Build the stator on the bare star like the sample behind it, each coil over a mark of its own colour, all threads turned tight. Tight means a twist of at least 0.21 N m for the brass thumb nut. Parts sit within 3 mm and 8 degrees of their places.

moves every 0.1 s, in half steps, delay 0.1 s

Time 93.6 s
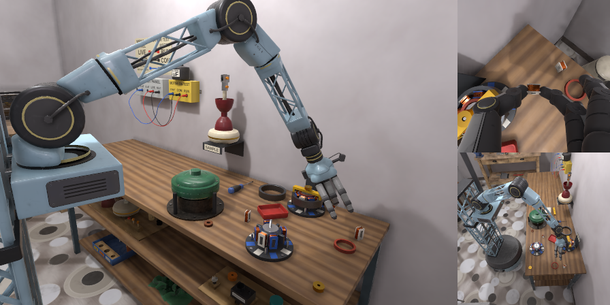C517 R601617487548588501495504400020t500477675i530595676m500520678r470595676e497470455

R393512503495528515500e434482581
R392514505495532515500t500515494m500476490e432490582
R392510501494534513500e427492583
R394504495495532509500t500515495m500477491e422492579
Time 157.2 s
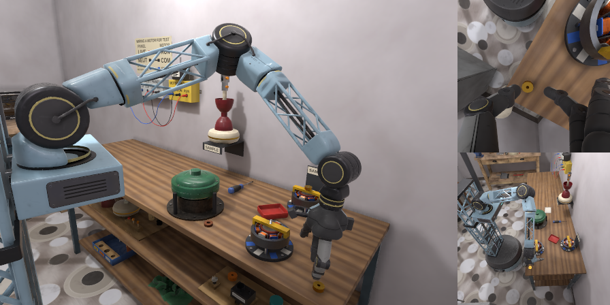C517 R564630408493600502516499599042t500463676i530619662m500528677r470624657e500489467

R510534476498468489500t500503500i500505496m500505501
R505516487500484494500i500503497r500500499
Ri500501499r500502498
Rt500501500r500504497
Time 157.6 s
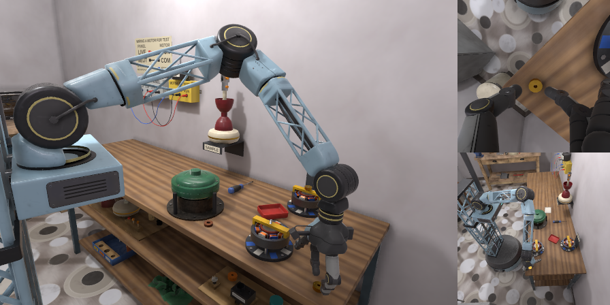C517 R566636403499600500496500600044t500465676i530624658m500532678r470622660e503491463

hold
Rr500502498
hold
hold
R498508506
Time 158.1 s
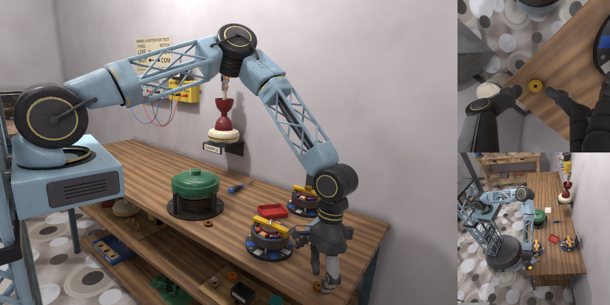C517 R566636403500600500497500600043t500465676i530625657m500532678r470625657e503490462

R499518508
R499526508
R499528502t500501500m500498500
R498524499t500505500m500495500
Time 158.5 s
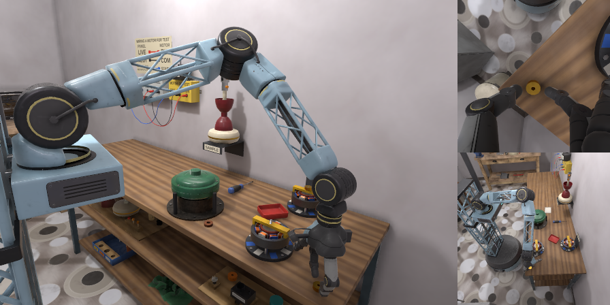C517 R566640404500600500497500600043t500465676i530625657m500532678r470625657e503492463

R498516499t500508500m500491500
R500508500t500510500m500495500
Rt500505500m500495500
R501504498t500500499m500499500
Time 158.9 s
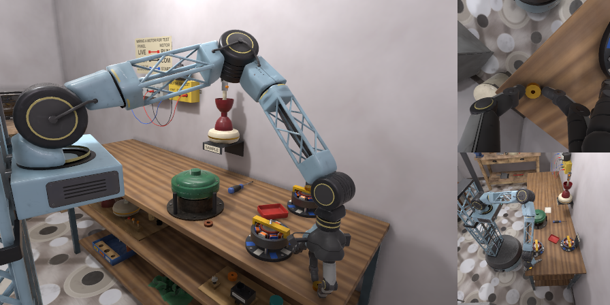C517 R566642405500600501497499600031t500473676i530625657m500526678r470625657e504494463

Rt500506498i500497502m500488497r500497503
Rt500513496i500494505m500479493r500493506
R499500497t500517494i500493506m500474490r500493506
R500488500500498500500i500492506m500477491r500492506
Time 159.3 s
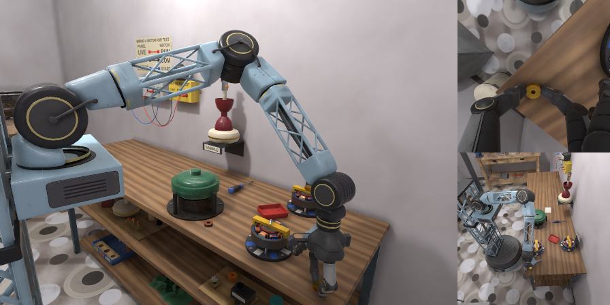C517 R566642404500600500497500600025t500474675i530621660m500522677r470622659e504494463

R499468502t500517494i500492506m500476490r500492506
R499432504500496500500i500492506r500492506
R495404509500494500500t500516495i500492505r500492505
R488392521500486500500i500492505r500492505
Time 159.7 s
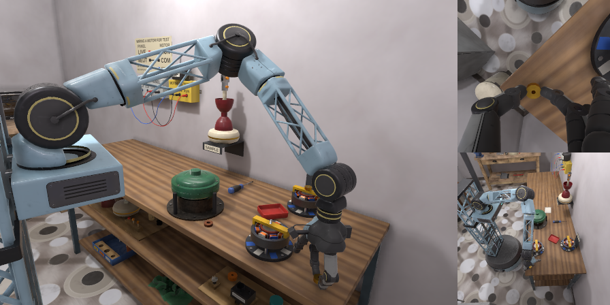C517 R565636405500600500495500600023t500475675i530612667m500522677r470612667e502490464

R483398532500476500500i500492505r500493504
R474414550499462502500i500492505r500493504
R465434566499450502500e442428522
R457462576499442502500r500495502
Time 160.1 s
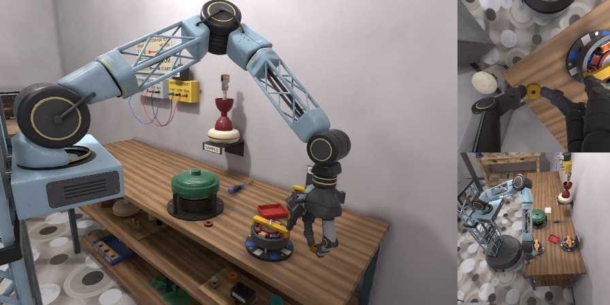C517 R561614412500600500474500597023t500475675i530601674m500522677r470602673e492474468

R456482580499440502500
R457498581499438502500r500496502
R457502581500440500500
R456506580502440501500
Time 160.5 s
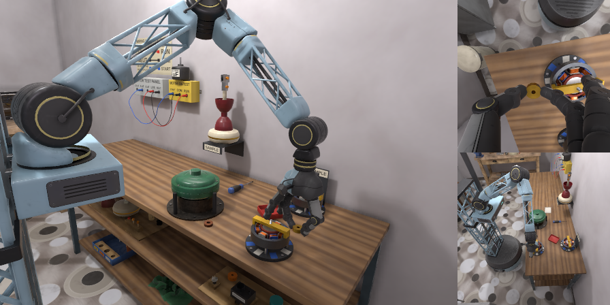C517 R553611429500600500436500577023t500475675i530599675m500522677r470597675e481463472

R456506580501440503500
R456510580499438502500
R458510579499442502500
R465508564502452501500e478480503
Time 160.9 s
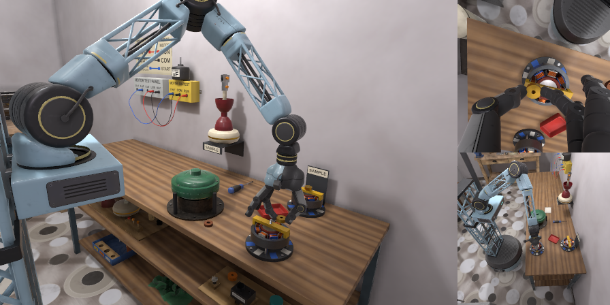C517 R543612445500600500410500543023t500475675i530599675m500522677r470596676e473458476

R477506543502460501500e487482494
R488504521502444501500e501480477
R496502507499418502500e513478462
R500498500501400503500e520474448
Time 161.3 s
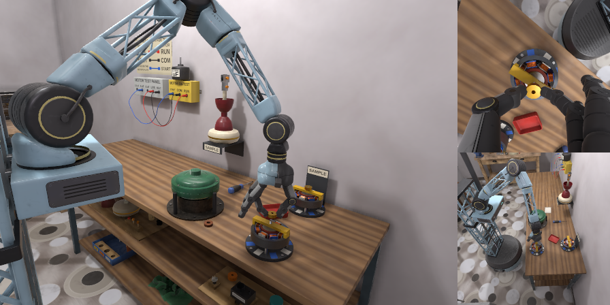C517 R539614453500600500400500507023t500475675i530599675m500522677r470596676e470455475

R501498498502396501500
R501500498502392501500
R500500500502392501500
R502500501500420500500
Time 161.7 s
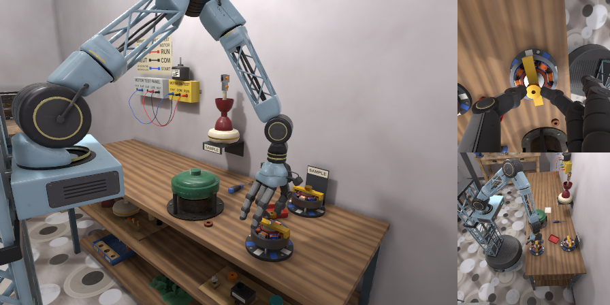C517 R539614453500600500422500437023t500475675i530599675m500522677r470596676e474450465

R500498500500464500500
hold
hold
hold
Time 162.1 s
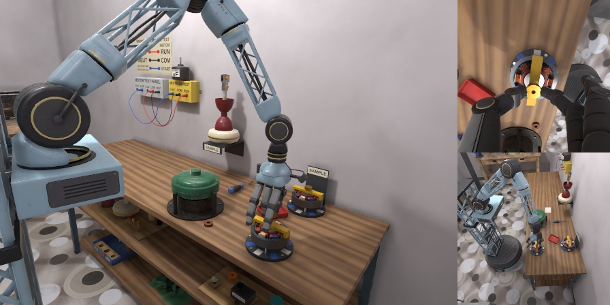C517 R539614453500600500441500419023t500475675i530599675m500522677r470596676e476448460

R500500500500500500500
hold
hold
R498506499
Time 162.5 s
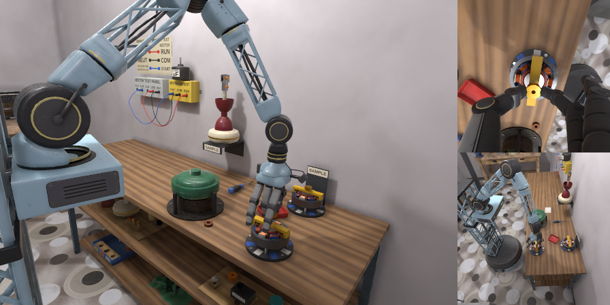C517 R539614453500600500441500419023t500475675i530599675m500522677r470596676e476448460

R496510501
R496512501e502510511
R500510500e501510515
R500510500e504510512
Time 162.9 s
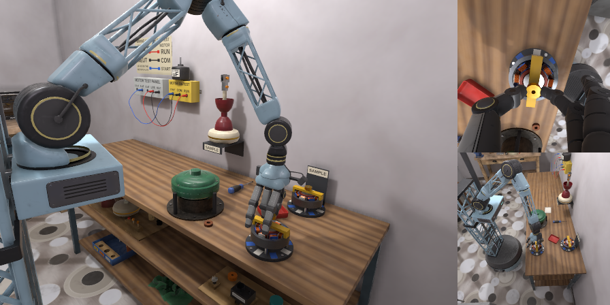C517 R539616453500600500441500419023t500475675i530599675m500522677r470596676e476449461

R500512500e507508504
R501514498e508508501
R501516498e508510501
R501516498t500516494m500477492r500499500
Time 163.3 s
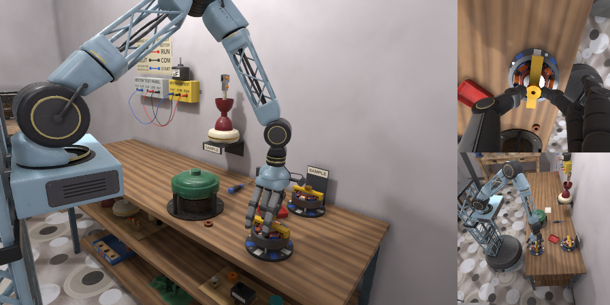C517 R539617453500600500441500419023t500475675i530599675m500522676r470596676e477450463

R499516497
hold
R501514498
hold
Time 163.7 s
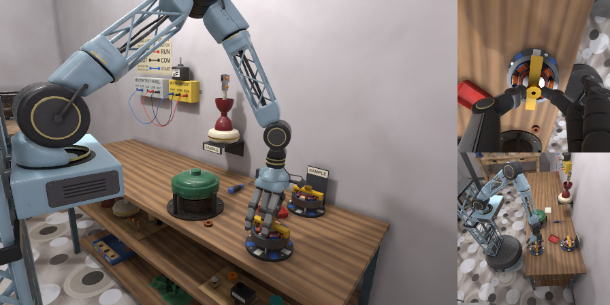C517 R539619453500600500441500419024t500475675i530599675m500522677r470595676e477451463

hold
hold
R499500502500542500500
R497500501501584498500
